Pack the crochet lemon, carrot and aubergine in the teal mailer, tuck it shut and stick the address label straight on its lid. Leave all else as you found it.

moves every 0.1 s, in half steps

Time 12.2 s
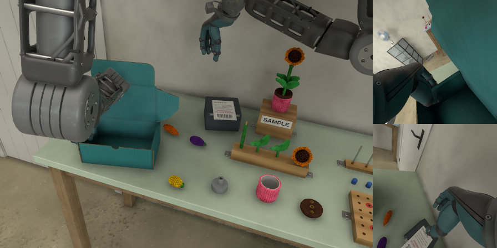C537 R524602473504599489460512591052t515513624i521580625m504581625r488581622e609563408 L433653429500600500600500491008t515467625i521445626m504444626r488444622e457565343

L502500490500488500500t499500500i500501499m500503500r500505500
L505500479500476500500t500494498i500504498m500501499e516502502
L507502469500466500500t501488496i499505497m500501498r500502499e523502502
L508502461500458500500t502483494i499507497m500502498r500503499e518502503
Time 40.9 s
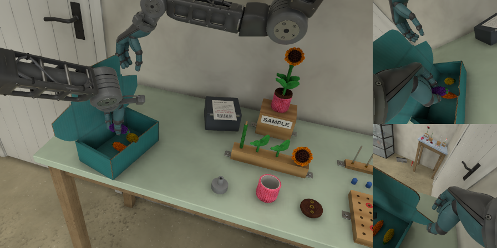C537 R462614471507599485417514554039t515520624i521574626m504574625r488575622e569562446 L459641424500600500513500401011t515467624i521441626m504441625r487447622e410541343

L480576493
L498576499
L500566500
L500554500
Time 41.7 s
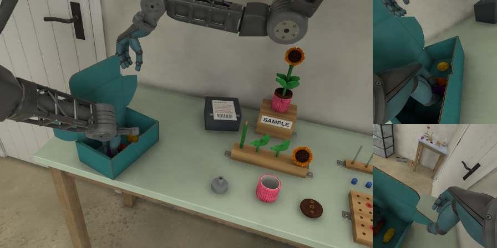C537 R462614471507599485417514554039t515520624i521574626m504574625r488575622e569562446 L456662423500600500513500401010t515468625i521442626m504442625r487447622e419551346

hold
hold
Lt500502500i500497500m500497500r500495501
Lt500509500i500490500m500489500r500484501
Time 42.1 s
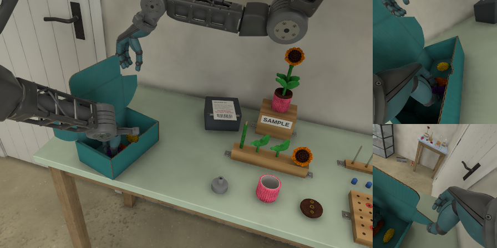C537 R462614471507599485417514554039t515520624i521574626m504574625r488575622e569562446 L456662423500600500513500401011t515467624i521441626m504442625r487447622e419551346

Lt500513500i500485500m500485500r500480500
Lt500511500m500487500r501486499
Lr500490499
hold
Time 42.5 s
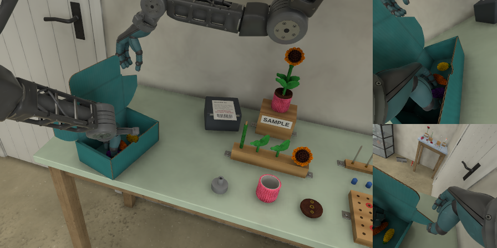C537 R462614471507599485417514554039t515520624i521574626m504574625r488575622e569562445 L456662423500600500513500401038t515480625i521427626m504426625r488428622e419551346

hold
hold
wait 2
L500498500
L500496500
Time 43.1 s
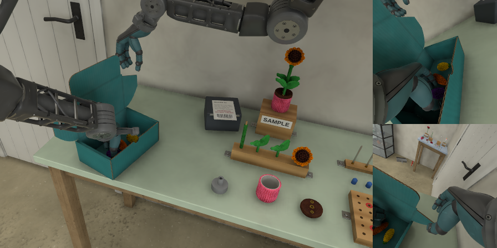C537 R462614471507599485417514554039t515520624i521574626m504574625r488575622e569562445 L456662423500600500513500401040t515481625i521426626m504426625r487425621e419550346

L500488500
L500476500
L500452500
L500428500
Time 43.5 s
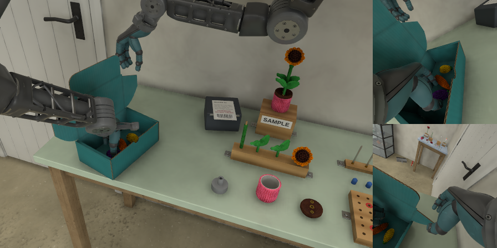C537 R462614471507599485417514554039t515520624i521574626m504574625r488575622e569562446 L456658423500600500513500401040t515481625i521426626m504426625r487425621e416548345

L500412497500498500500e455456488
L500406493500496500500e455450488
L497406476498486499500
L493410458497474498500
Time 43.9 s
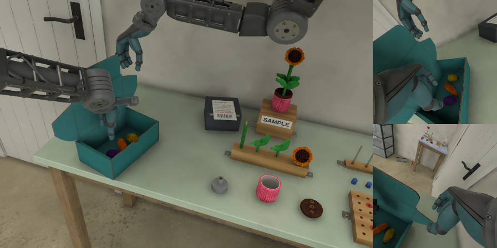C537 R462614471507599485417514554039t515520624i521574626m504574625r488575622e569562446 L456637421500600499517499402040t515481625i521426626m504426625r487425621e407537341

L483416444496464495500
L473420442495454494500
L460428450494448491500
L453436459496446492500
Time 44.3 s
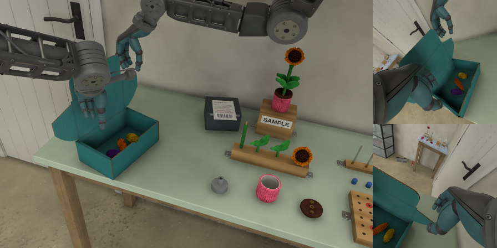C537 R462614471507599485417514554039t515520624i521574626m504574625r488575622e569562446 L450619409506600497547494412040t515481625i521426626m504426625r487425621e401524334

L442446471496446492500
L437456482497448490500
L426474501499452492500
L419492518500458493500
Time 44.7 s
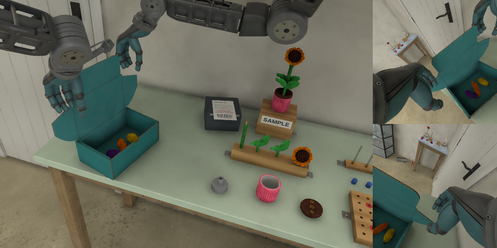C537 R462614471507599485417514554039t515520624i521574626m504574625r488575622e569562446 L437610405514599498576488436040t515481625i521426626m504426625r487425621e395511334

L424506532499474494500
L438514532498488499500
L463510521
hold
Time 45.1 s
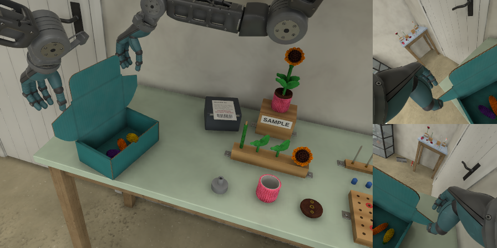C537 R462614471507599485417514554039t515520624i521574626m504574625r488575622e569562446 L424612411517599500583486447040t515481625i521426626m504426625r487425621e394509336

hold
hold
hold
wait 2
L501500498
